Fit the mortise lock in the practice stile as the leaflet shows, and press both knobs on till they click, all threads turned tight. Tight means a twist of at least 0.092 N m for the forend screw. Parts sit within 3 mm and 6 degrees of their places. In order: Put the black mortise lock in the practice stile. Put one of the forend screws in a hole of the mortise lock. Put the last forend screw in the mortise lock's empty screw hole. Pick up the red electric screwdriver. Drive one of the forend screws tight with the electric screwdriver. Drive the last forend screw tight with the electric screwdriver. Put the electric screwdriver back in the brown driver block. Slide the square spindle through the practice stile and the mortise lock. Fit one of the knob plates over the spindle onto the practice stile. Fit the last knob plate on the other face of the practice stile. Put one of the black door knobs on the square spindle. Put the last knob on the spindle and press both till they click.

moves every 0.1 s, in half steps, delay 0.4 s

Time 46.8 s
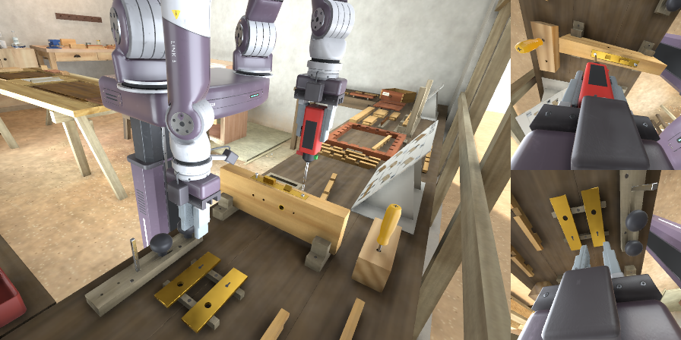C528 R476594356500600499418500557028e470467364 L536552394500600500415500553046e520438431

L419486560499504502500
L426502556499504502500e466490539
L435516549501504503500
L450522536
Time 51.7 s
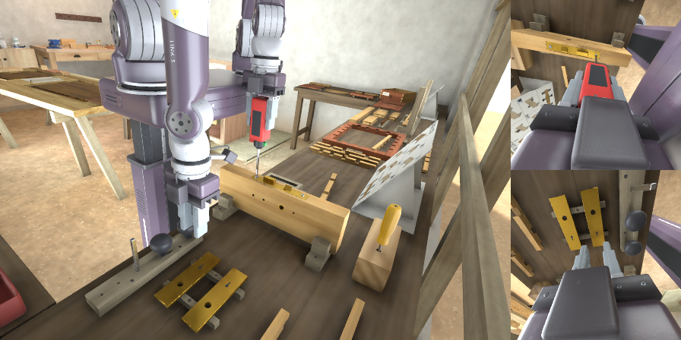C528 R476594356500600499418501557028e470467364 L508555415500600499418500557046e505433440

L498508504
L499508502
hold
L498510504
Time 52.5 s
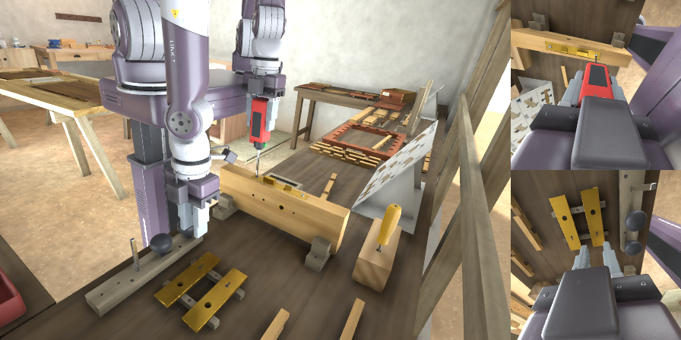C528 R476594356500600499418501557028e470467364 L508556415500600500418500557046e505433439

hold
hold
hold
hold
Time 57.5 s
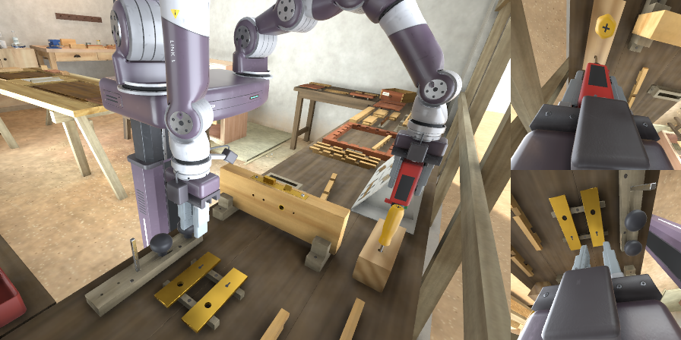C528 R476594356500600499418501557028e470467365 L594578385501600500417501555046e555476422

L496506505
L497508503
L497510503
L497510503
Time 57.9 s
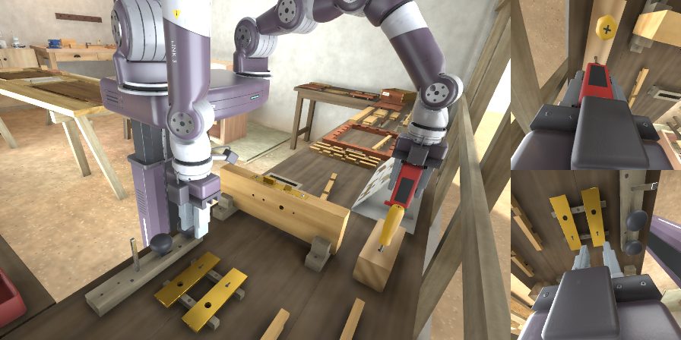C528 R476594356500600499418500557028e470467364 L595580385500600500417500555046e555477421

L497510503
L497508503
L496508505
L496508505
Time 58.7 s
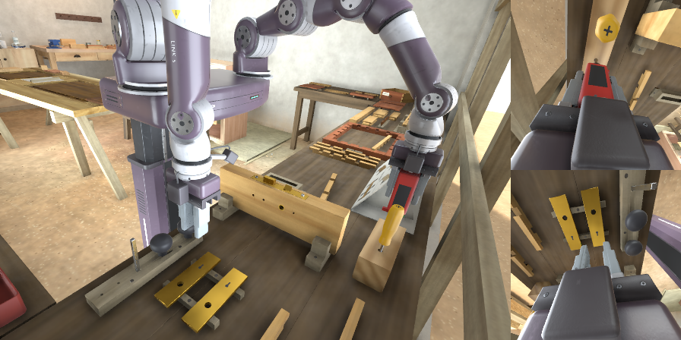C528 R476594356500600499418500557028e470467364 L595585385501600500417501555046e556481421

L496508505
L496508505
L497508501
L497506501
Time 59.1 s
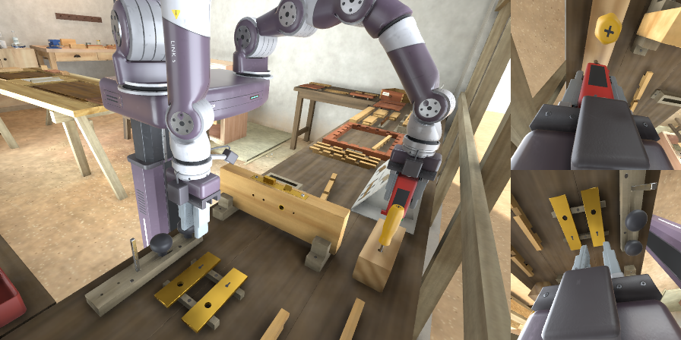C528 R476594356500600499418500557028e470467364 L595588385501600500417501555046e556483420

hold
hold
hold
L498498504500500500522
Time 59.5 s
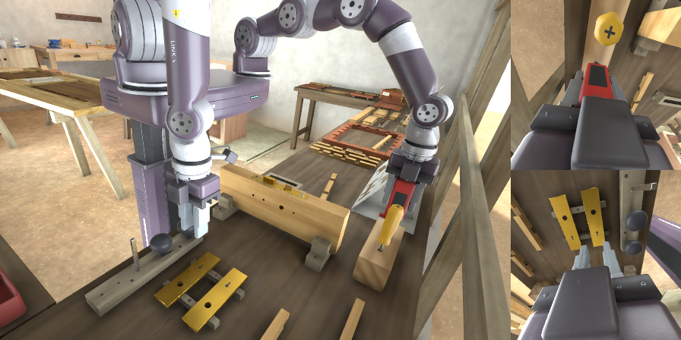C528 R476594356500600499418500557028e470467364 L594590385500600500417500555046e557485420

hold
hold
L497498501499500502500
L499488502
L499470502
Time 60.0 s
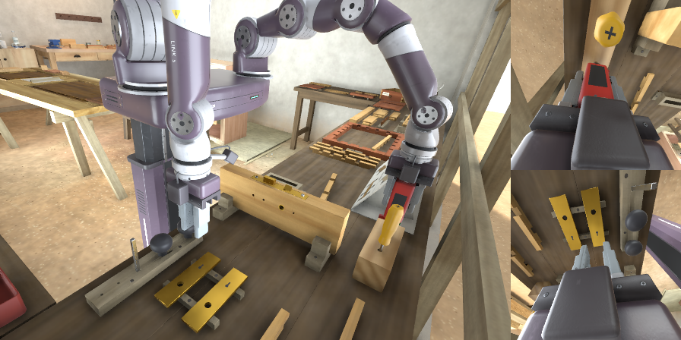C528 R476594356500600499418500557028e470467364 L594591385501600501417500555048e557485420

L499448502
L497434501
L499426502
L498426504
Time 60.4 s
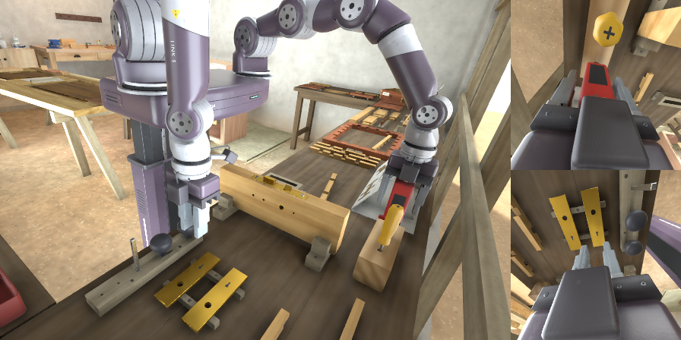C528 R476594356500600499418500557028e470467364 L594590385500600500417500555068e557485420

L498434504
L499448502
L499464502
hold
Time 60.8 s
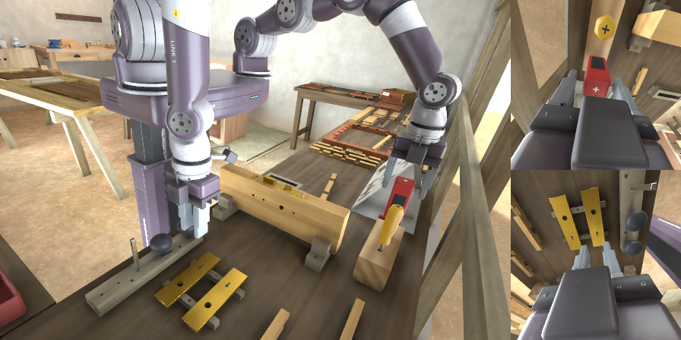C528 R476594356500600499418500557028e470467364 L594578385500600500417500555068e555476422

hold
hold
L499498502 B497498500
B487490500
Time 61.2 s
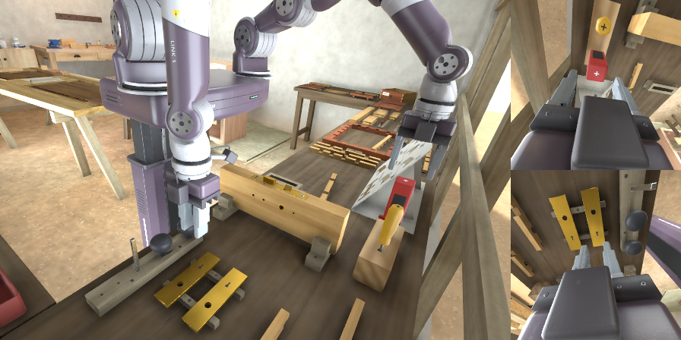C528 R476594356500600499418500557028e470467364 L594567386500600500417500555068e553469424

B474480500
B463473499
B458470499
B460471499
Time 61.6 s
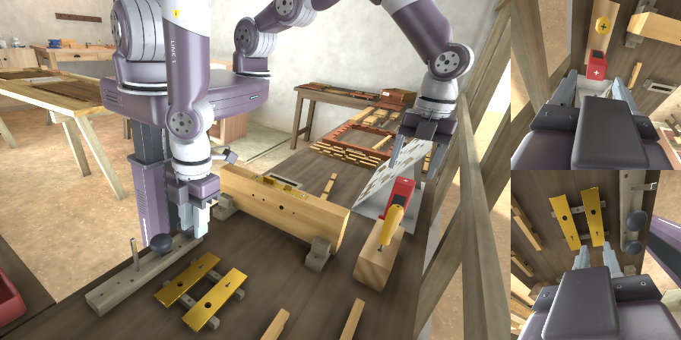C528 R476594356500600499418500557028e470467364 L594566386500600500417500555068e552468424

B468477500
B482487500
hold
hold
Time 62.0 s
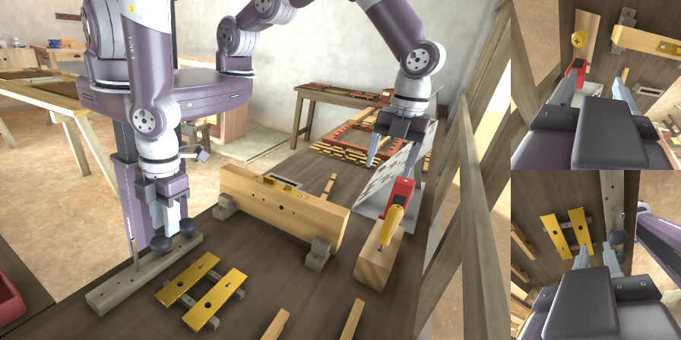C528 R459594356500600499418501557028e452467364 L577566385500600500417500555068e535467424

hold
hold
hold
hold
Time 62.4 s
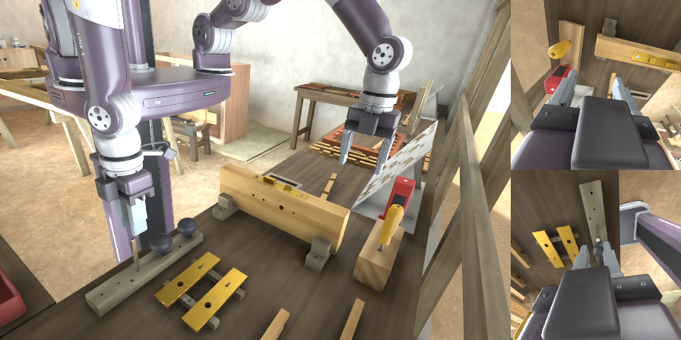C528 R447594355501600499418501557028e442467364 L565565385500600500417500555068e525469423

hold
hold
hold
hold
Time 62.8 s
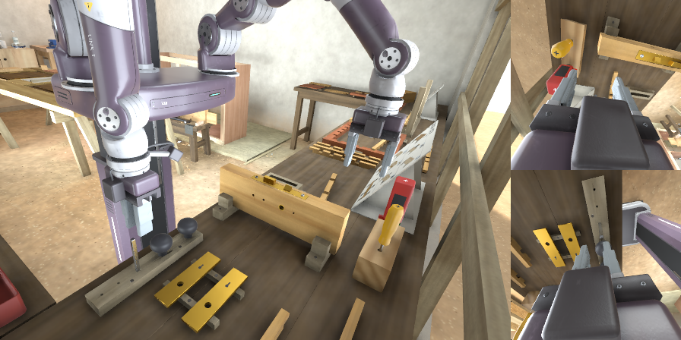C528 R448594355500600499418500557028e442467364 L567566385500600500417500555068e525468423

R490504502
R483508503
R481508502
R484508501
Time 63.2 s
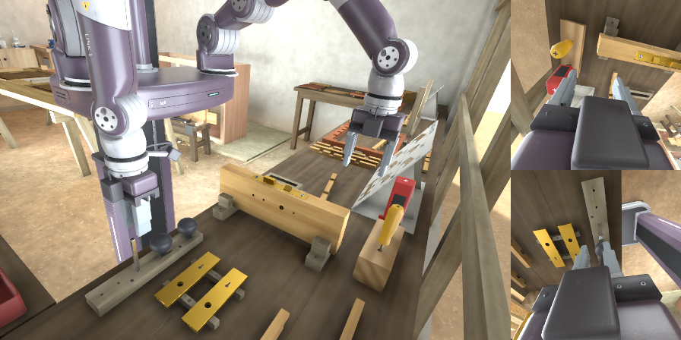C528 R448594355500600499418500557028e442467364 L567566384500600500417500555068e525469423

hold
hold
hold
hold
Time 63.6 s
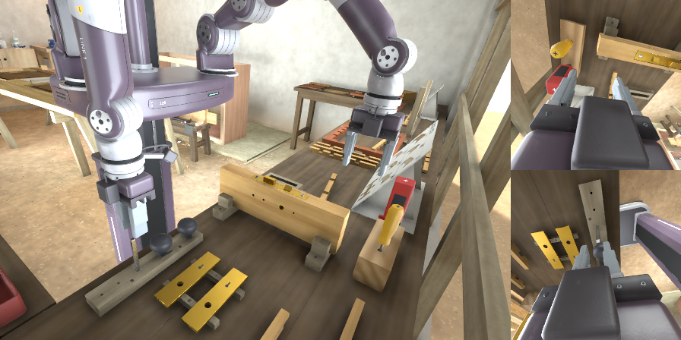C528 R446595355500600499418501557028e440469364 L566566385500600500417500555068e525468423

hold
hold
hold
hold
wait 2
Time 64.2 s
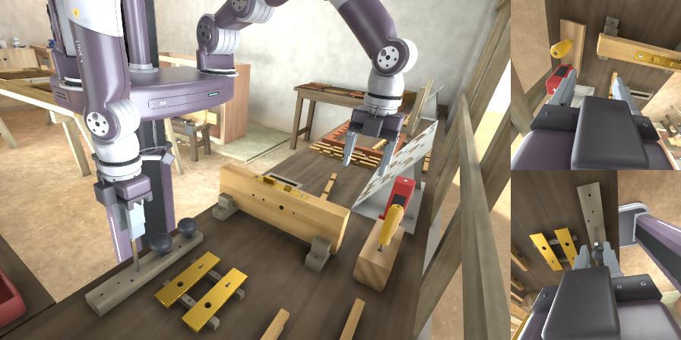C528 R445596355500600499418500557028e439469364 L566566385500600500417500555068e525469423

R497512503e497516505 L491498514500492500500e500500500
R497526503e498528504 L486496526500482500500e495480511
R497528501502502501500e502530496 L482496534500478500500e497482507
R501522503503502499500 L481494535500476500500e495472515
R503522503e520520472 L481498537500476500500
R500524500498500499500e520522472 L479494541500472500500
R496526500 L473496549500466500500
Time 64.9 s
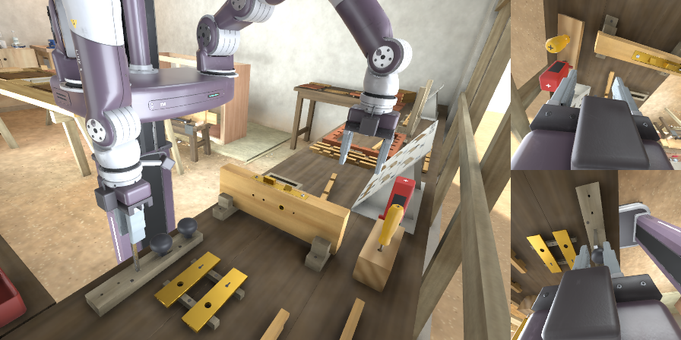C528 R445600355500600499418500557028e439472364 L565566388500600500413500548068e524467424

R497516503 L470496555500462500500
R498504504500500500472 L470494556499460502500
L471494557499460502500
L471496557500462500500
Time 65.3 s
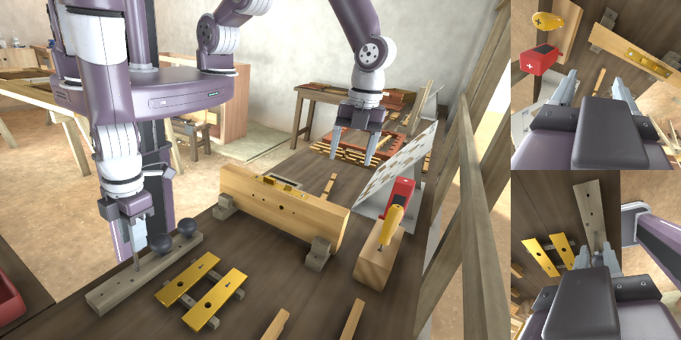C528 R445605355500600500418500558028e442477359 L561566395500600500405500531068e523461428

L470496555502462501500
L470494555501462503500
L470494555499462502500
L470496555500462500500
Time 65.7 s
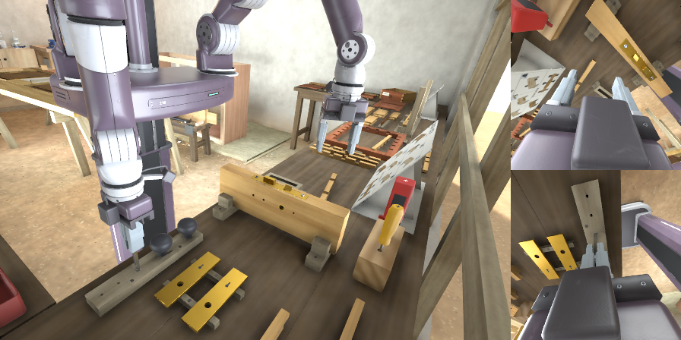C528 R445607355500600500418500558007e443479358 L555565407500600499400500502068e520454434

L470496555502462501500
L470496555502462501500
R497482501e503482497 L470496555500462500500e492490516
R500460500e503460497 L470496556500462500500e488484530
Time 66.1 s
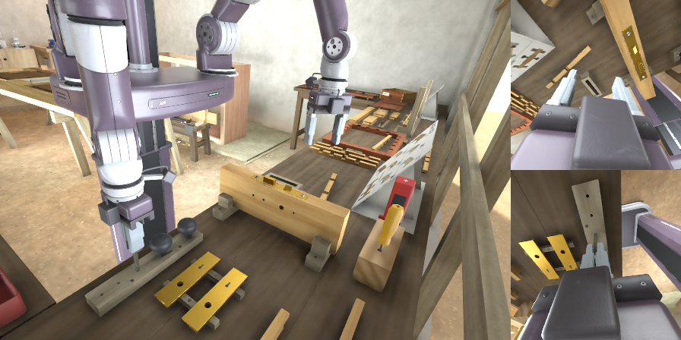C528 R445607355500600500418500558007e443479358 L549564418500600499403500474068e518448439

R511444494497494497500e502446501 L470494556500462500500e486484531
R529442485494488489500e505446498 L470494556500460500500e486486531
R551456475491482481500e502468496 L470494555500462500500e492484527
R566478471492478474500e517486477 L472496551501464503500e492488527
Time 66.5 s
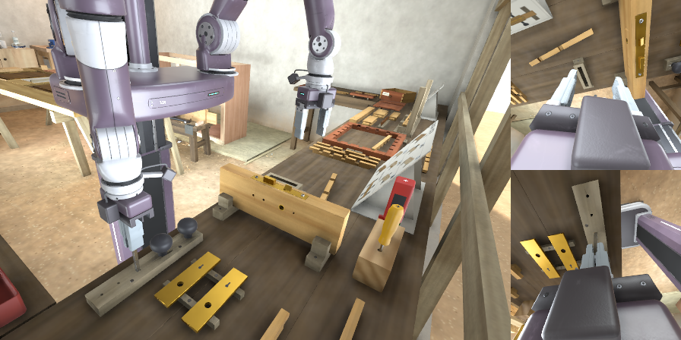C528 R445604355500600500418500558007e443478358 L543563429500600500414500449068e516444445

R576492474491476472500 L478496543501470503500
R578496479492474470500 L483498532500478500500
R577496485495472469500 L489498519501488498500
R574498492497472468500
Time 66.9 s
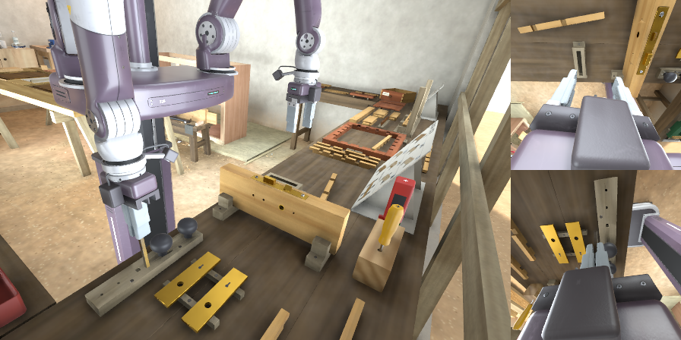C528 R452594351510599496414510549007e443468358 L536563440500600499432500427068e513441451

R573500499499474469500
R572500502501472470500
R568502510501472470500
R567504513501472470500
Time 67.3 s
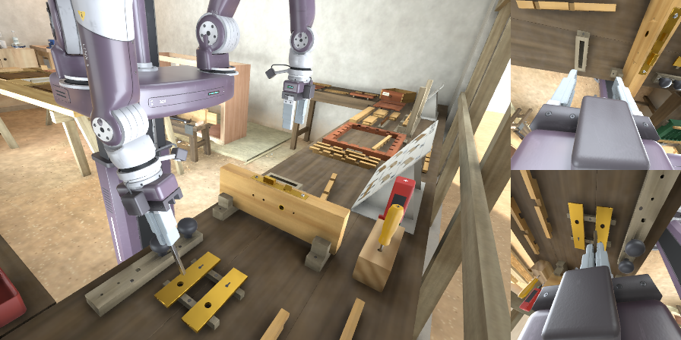C528 R468594347530595495410530532007e448469353 L534562446500600500443500418068e511439455

R562504518503470470500
R557504520504470471500
R553506523504470471500
R550508525504472471500
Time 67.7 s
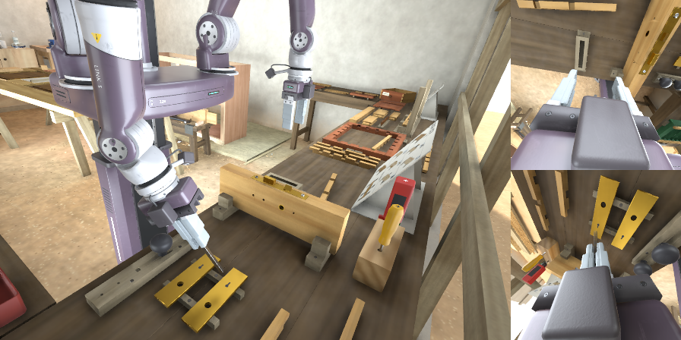C528 R483594348550587503414549515007e452474349 L534562446500600500442500418068e511439455

R546510528504472471500
R542508528506470472500
R537510530506470472500
R534510531506472472500
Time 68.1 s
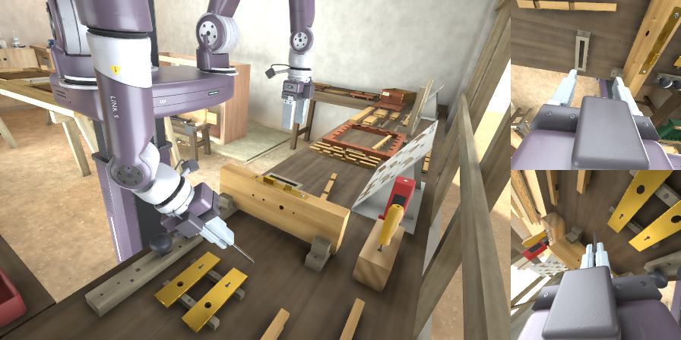C528 R495596352564575518424565499007e455482345 L534562446500600500442500418068e511439455

R529510533508472473500
R526510534508472473500
R522510532509472471500
R518512533511472472500
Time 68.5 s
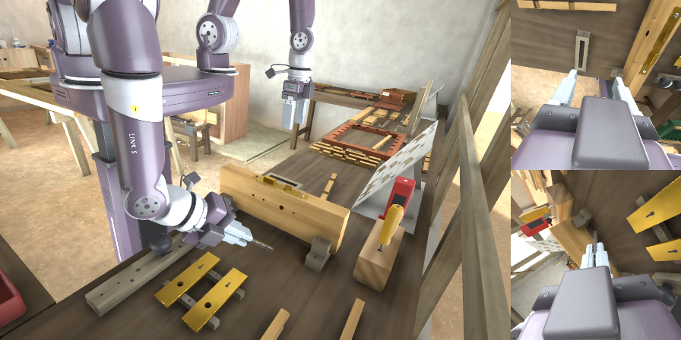C528 R504598358571561535439579488007e458493342 L534562446500600500442500418068e511439455

R513512530511474472500
R511510529513474473500
R509508528514476474500
R505508527517476473500
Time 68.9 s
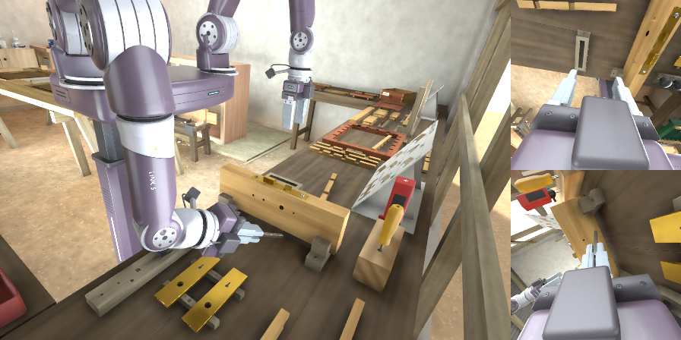C528 R510601365572543553459590483007e461505340 L534562446500600500442500418068e511439455

R502508525519478473500
R499506522520480476500
R497502516516484481500
R496500514513488486500
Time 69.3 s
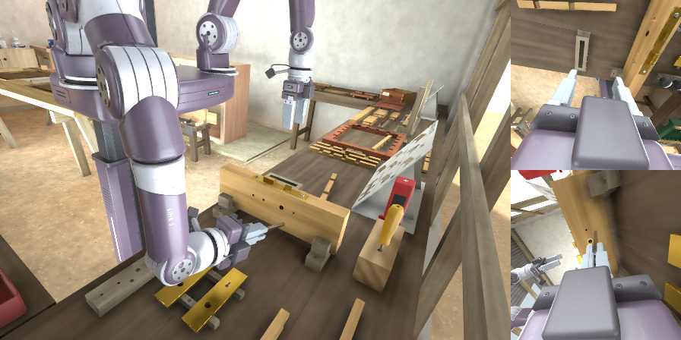C528 R512603371567524570480597486007e463520341 L534562446500600500442500418068e511439455

R496500509508494493500
hold
hold
R500498500
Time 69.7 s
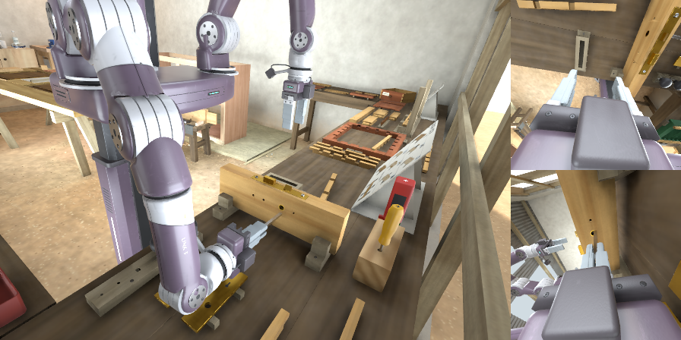C528 R512604375559504581497600497007e463536344 L534562446500600500442500418068e511439455

R500498500501500498500
hold
hold
hold
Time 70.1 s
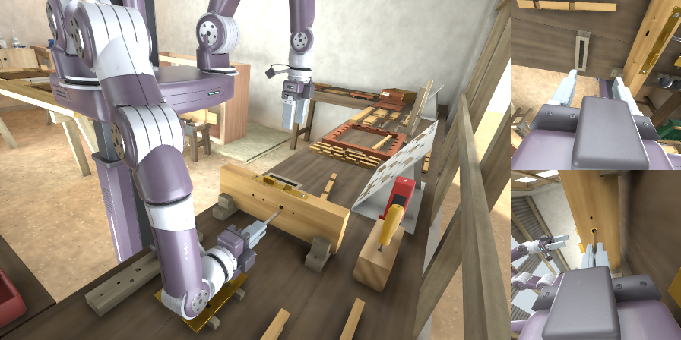C528 R511604376557501582499600500007e462539345 L534562446500600500442500418068e511439455

hold
hold
hold
R497496501
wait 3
R503496512501498498500
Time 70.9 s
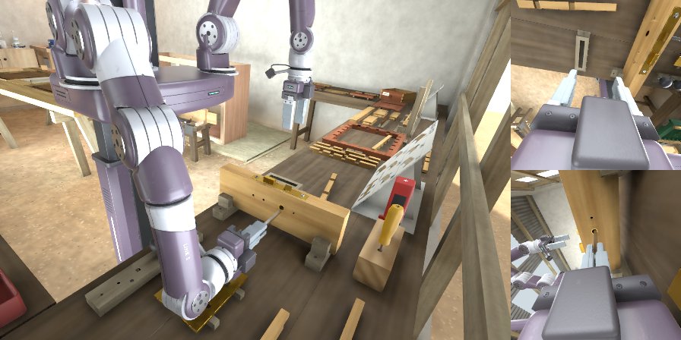C528 R512604376557500582500600500007e462540345 L534562446500600500442500418068e511439455

R508494521
R512496527499498497500
R512496526
R515498525
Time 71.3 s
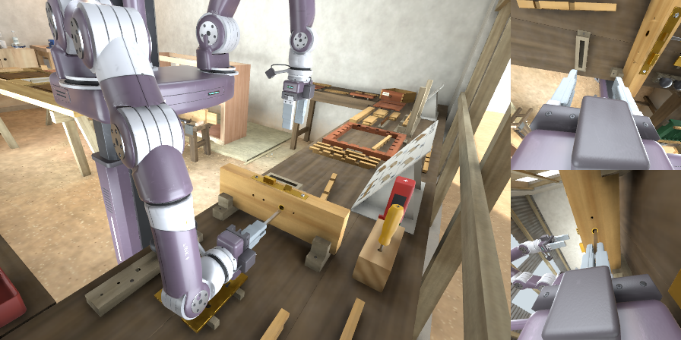C528 R512604375557500582500600500007e462539345 L534562446500600500442500418068e511439455

R517498525
R522498534
R525498540
R526498543
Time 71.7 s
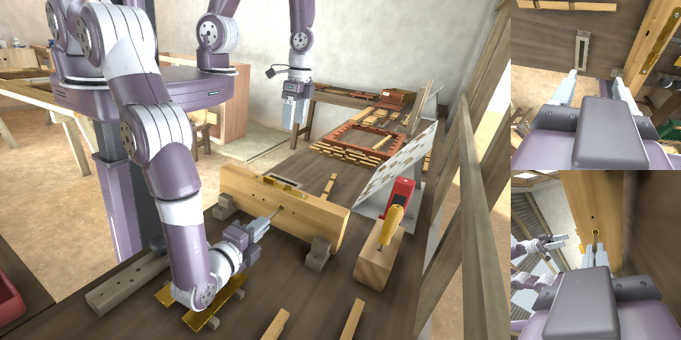C528 R514604380556499583501600500007e465539347 L534562446500600500442500418068e511439455

R525498540
R520498533
R514498522
R506498511
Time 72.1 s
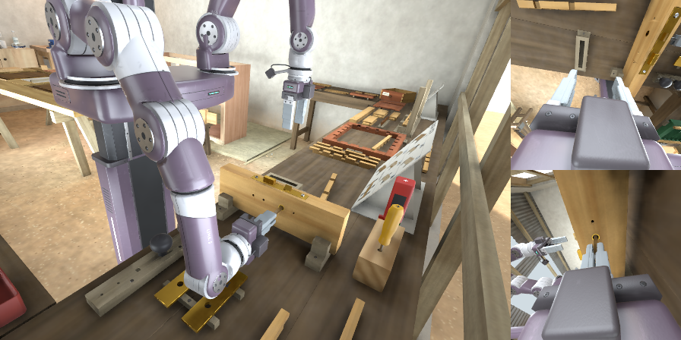C528 R519604387556500583501600500007e469538352 L534562446500600500442500418068e511439455

R500498504500500500523
hold
hold
hold
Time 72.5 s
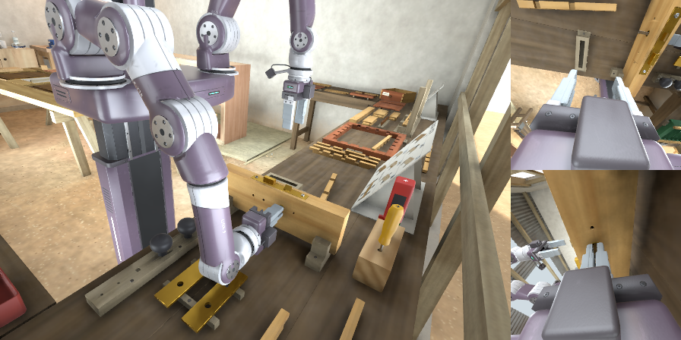C528 R523604394556500583501600500007e473538357 L534562446500600500442500418068e511439455

R497498497
R486498483
R475498464499500502530
R470500446493506506500
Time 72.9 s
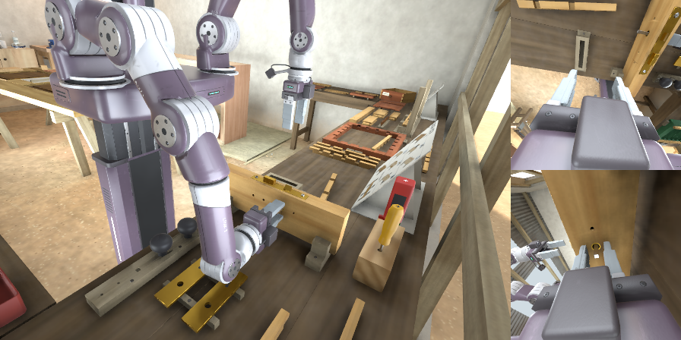C528 R524604394556500583501600500030e473538357 L534562446500600500442500418068e511439455

R476500438486512511500
R486500440483518518500
R496500447481522522500
R499498453480524524500
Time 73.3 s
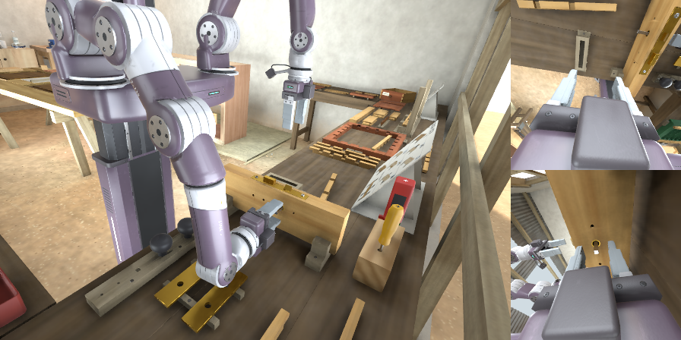C528 R521604391556500583500600500059e471538354 L534562446500600500442500418068e511439455

R500496456481524527500
R499496455484524526500
R496496456487526527500
R493496457490528526500
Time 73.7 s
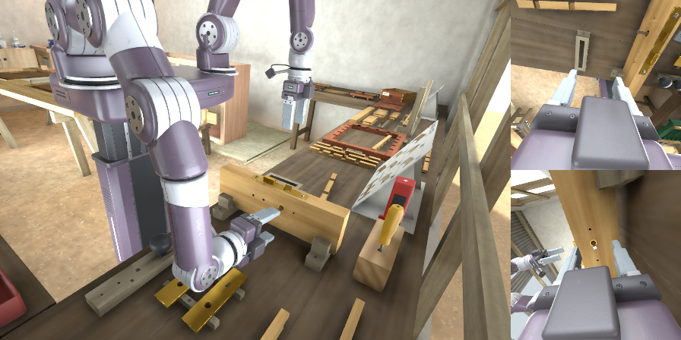C528 R518604378565516574488599489060e468528346 L534562446500600500442500418068e511439455

R491494458490528526500
R488494459490528526500
R485494460490528526500e491448509 Le499500502
R483494461493528525500
